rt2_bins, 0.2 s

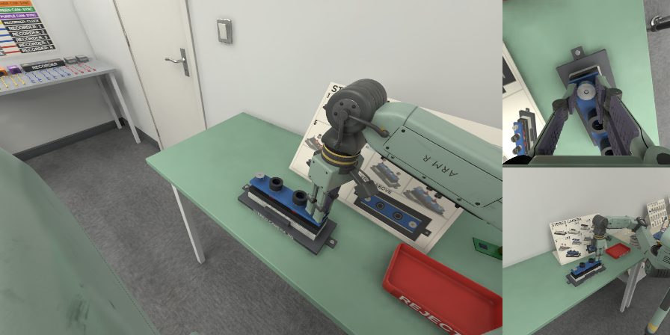R 561 124 96, 0 0 -100, -92 39 0, 26. Base. Camera 222 54 476, 59 49 -64, 63 -77 0

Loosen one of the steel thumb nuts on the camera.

0 128 128 128 128 128 46 172 128 128 128
